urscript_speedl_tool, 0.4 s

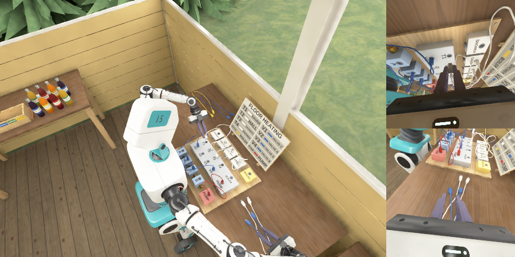R 253 1294 262, -44 64 63, 82 0 58, 30. L -22 1268 878, 30 77 -57, 88 1 47, 15. Base. Camera 1383, -7 80 60, 100 8 0

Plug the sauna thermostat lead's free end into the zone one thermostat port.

speedl(in_tool([0.000, 0.000, 0.000, 0.00, 0.00, 0.00]), a=5) # right
rq_move(196) # right
speedl(in_tool([0.020, 0.000, 0.025, -0.01, 0.00, 0.01]), a=5) # left
rq_move(255) # left
set_base([0.000, 0.000, 0.000])
